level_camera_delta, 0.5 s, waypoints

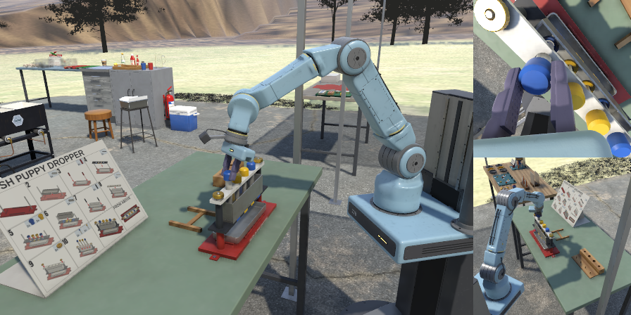R -38 382 963, -29 94 -18, -58 -2 81, 28. Camera 596, -1 33 94, 100 2 0

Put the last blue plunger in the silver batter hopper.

R500531501500500500492
